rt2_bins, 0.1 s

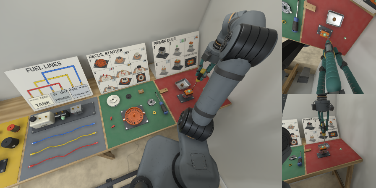R 569 1 245, 0 0 -100, 97 24 0, 32. Camera 6 191 772, 51 18 -84, 33 -94 0

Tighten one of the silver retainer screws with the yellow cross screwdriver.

0 128 128 126 128 128 129 225
